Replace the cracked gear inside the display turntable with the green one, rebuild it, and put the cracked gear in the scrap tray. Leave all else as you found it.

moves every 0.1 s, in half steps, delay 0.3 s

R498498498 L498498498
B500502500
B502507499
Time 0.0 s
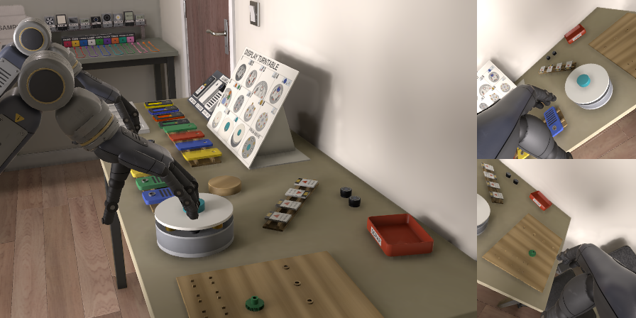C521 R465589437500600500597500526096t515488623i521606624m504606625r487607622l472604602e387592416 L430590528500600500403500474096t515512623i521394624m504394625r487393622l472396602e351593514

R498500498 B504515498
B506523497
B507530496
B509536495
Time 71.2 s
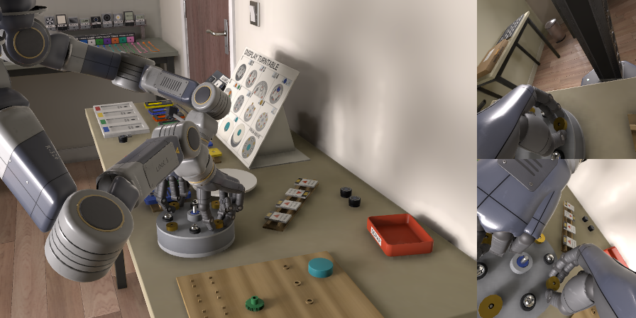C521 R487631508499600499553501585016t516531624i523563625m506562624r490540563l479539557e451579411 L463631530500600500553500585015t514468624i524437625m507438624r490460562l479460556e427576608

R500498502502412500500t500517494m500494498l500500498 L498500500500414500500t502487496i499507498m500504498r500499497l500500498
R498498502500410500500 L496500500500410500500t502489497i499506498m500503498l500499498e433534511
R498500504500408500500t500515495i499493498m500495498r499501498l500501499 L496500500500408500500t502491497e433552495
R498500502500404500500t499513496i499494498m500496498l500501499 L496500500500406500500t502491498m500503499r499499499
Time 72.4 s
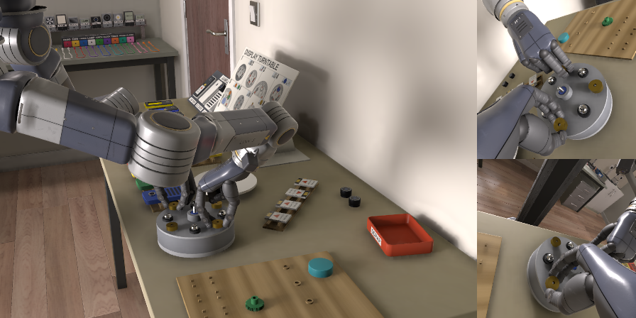C521 R487631509500600501400500505016t516532624i523563625m506562624r490542556l478541551e471566452 L462631530500600499400500505016t514469624i523437625m506439624r490457556l478458551e396610591

Rt499514496i499492498m499494498 L498500502504498500500t502488497i499505499m500503499
Rt499513496i499493498m499495498
Rt499512496
R498498500500502500500t500508498i499496499m500497499 L498502502502504502500t501492498i500503499m500502499
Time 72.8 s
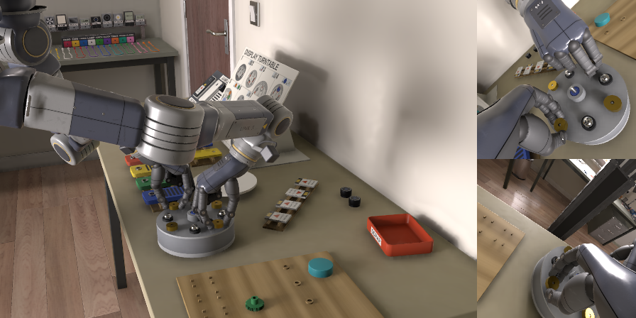C521 R487631509500600500402500479015t515532624i524563625m507562625r490543556l478541551e471565457 L462631530500600499402500479016t515469624i523437625m506439625r490457556l478458551e396613584

R498498500500510500500t500502500i500499500m500499500 L498502502502510502500t500498500i500501500m500501500
R496500500500522500500t500499500i500501500m500501500 L500500502502522502500t500501500i500499500m500499500
R496500500500542498500t500498500i500502500m500502500 L498500502500542502500t500502500i500497500m500497500
R498500500500560498500t500497500i500504500m500504500e498512448 L498502502500562500500t500503500i500496500m500496500
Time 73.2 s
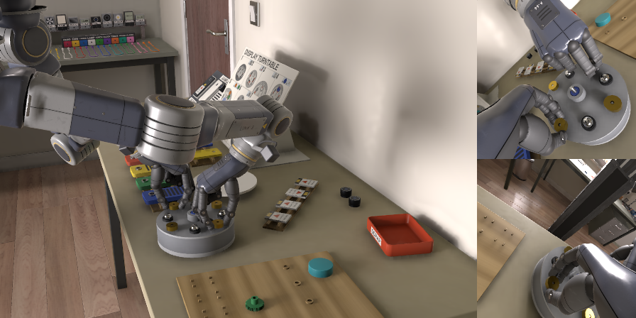C521 R487631509500600500402500480016t515531624i524564625m506562625r490543556l478541551e471565457 L462631530500600500402500480016t515469624i523437625m506439625r490457556l478458551e396613585

R498500498500578500500 L498502500500578500500t500503500i500496500m500496500
R498500496500588500500t500498500i500503500 L498500500500588502500i500498500
R500500496500592500500e475526410 L498500500500594502500m500498500r500501502l500501501
R500500496500594500500 L498500498500594500500m500498500
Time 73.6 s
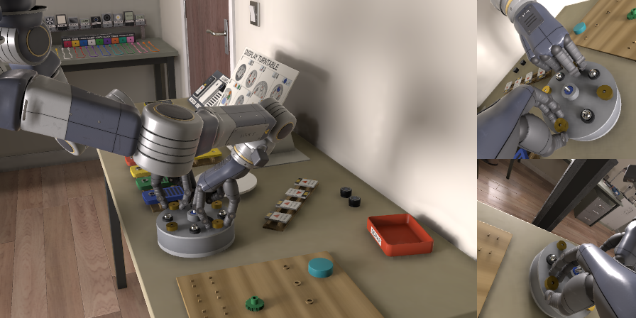C521 R487631509501600500401501517022t515528624i524566625m506565625r490543556l478541551e470568445 L462631531500600500401500517023t515472625i524434626m506436625r490457556l478458551e395605599

R498500496500594500500e463522413 L498500500500594500500r500503504l501502505
R498500498502592500500t500499500r500499501l500500501 L500500500498594500500
R500500498502592500500e460512429 L502500500498594500500r500502503e563452507
R500500498500592500500 L502500498498592500500r500500502
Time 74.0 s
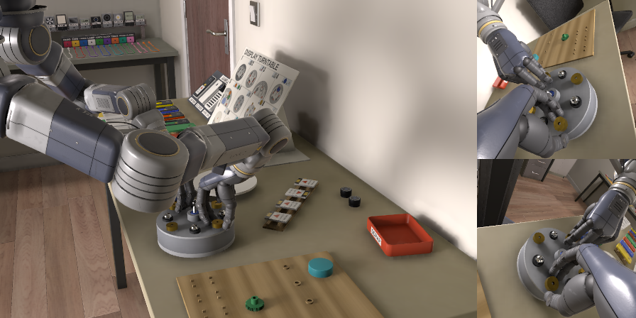C521 R487631508500600499436501576025t515527624i524568625m506566625r490543556l478541551e463573426 L462631530500600501435499576026t515474625i523432625m506433625r490458557l478459552e403586615

R498500498500588500500 L500500496500588502500l500500501
R496500500500582500500e466526473 L500498498500584500500r500499501
R496500500500580500500 L498498498500582500500r500500501
R496500500500582500500i500499500 L498500498500580500500r500500502l500500502
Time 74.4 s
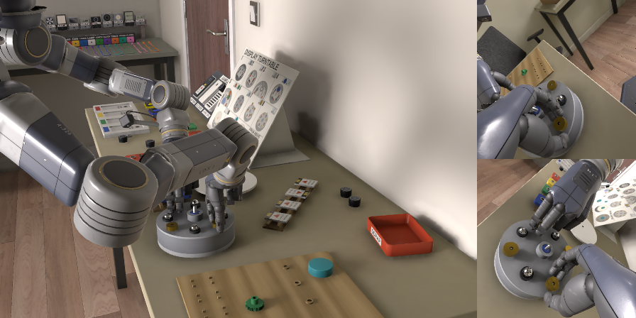C521 R487631508500600499499501600026t515526624i524568625m506566625r490542557l478541552e455575412 L463631530500600500498500600027t515474625i523432625m506432625r490460561l479460556e417578614

R498500498500582500500 L498500498500580500500e568478452
R498500500500580500500e477562534 L498500498500578500500r500500502
R500498500500560498500m500501500r500500501l500499501 L498500500500558500500r500500502l501500501
R500500498500528498500r500498503l500500503 Lr500500502
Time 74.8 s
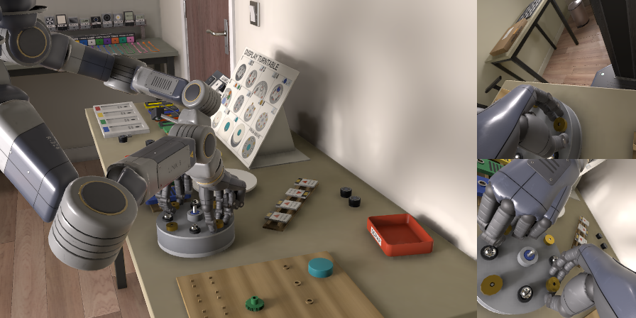C521 R487631508500600500556500583026t515526624i524568625m506566625r490542557l478541552e449583412 L462631530500600500557500582027t515474625i523432625m506432625r490460563l478460557e432575604

Rr500498506l501498505 Ll500500501
R498500500m500501500l501499503 L498500500500500500500
Rl500500502
Rt500501500m500499500r500500504l500499504 Lt500498500i500501500r500500501
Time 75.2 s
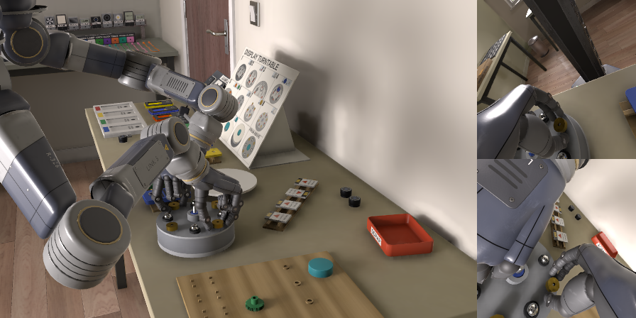C521 R487631508500600501581499559026t515526624i524568625m506567625r490541559l478541553e446590416 L463631530500600500581500559027t515474625i523432625m506432625r490460565l479460559e437572600

Rt500505500i500495500m500495500 Lt500494500i500505500m500504501
R500500498498498500500l501499503 L500500500500498498500
Rt500505500m500495500 Li500505500m500505500
R500498500500498500500t500504499i499500500m500500499 L498500500500498500500t500497499i500502499m500501499
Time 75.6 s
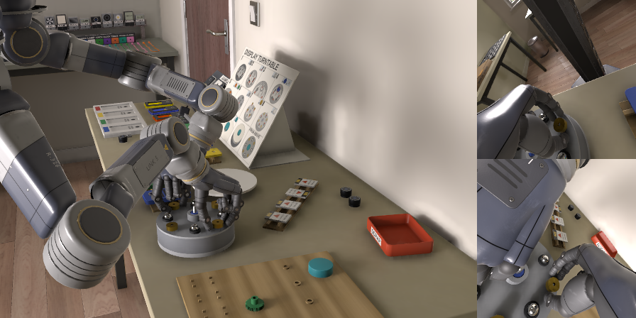C521 R487631508500600500581500559026t515526624i524567625m506567625r490540564l478539558e447590416 L463631530499600500581501559026t515474625i523433625m506432625r490460566l478460559e437572599

R500498500500494500500t501511497i499497499m500497499r500500498l500501498 L498500500500492500500t501493497i499504498m500502498r500500498l501500499
R500500500500486500500t501517494i498493497m500494497r500500497l501500497 L500500500500486500500r500500497l501500497
R500500500500464500500t501518494 L498498500500466500500t501496499i499502500m500500499
R500500500500436500500t501518494i499493498r500500497l501500497 L498498500500436500500t501493498i499505499m500502499r500500497e453514542
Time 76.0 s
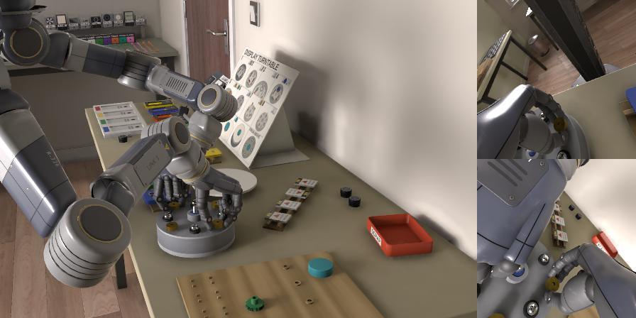C521 R487631508500600500580500560019t515529625i524564625m506563625r490540566l479539560e447589416 L463631530500600500580500560019t515470625i524436626m506436625r490460566l478460559e436573600

R500498500500420500500t501519494i499492498m500493498r500500497 L498498500500420500500t501489497i499507498m500504499r500500497l500500498
R502498500500416500500i499491498l500500498 L498498502500418500500t501490497i499506498m500503499l500500498
R502498502502416500500t501518494m500493497r500500497l500500498 L500498502500418500500t501489497m500503499r500500497l500499498e431514542
R502498502502414500500t500517494l500500498 L498500500500414500500t501488496i499507498m500504498r500500497l501499498
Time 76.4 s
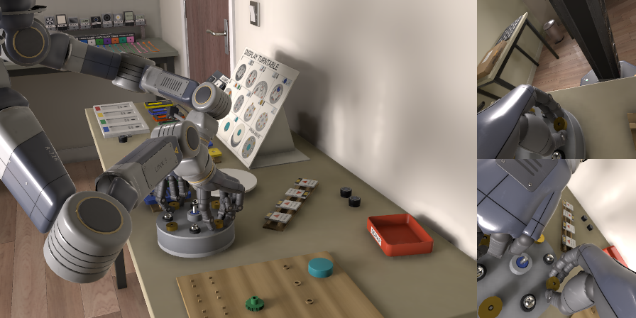C521 R487631508500600499554501584015t516532624i523563625m506562624r491540562l479539556e451581411 L463631530500600500554500584017t515469624i523436625m506437624r490460563l479460556e427576608

R500498502502412500500t500515495i499493498m500495498r499501497l500501498 L498498500500412498500t501489497l501499498
R500498502502410500500t500513496l500501498 L498500502500412498500t501487496i499508498r500499497l500499498
R500498502502408500500i499494498m500496498 L498500500500412500500t502485495m500505498
R500498502500408500500t500512496r500501498l500501499e544480579 L498500500500410500500t502483495i498509498m499506498l500499498
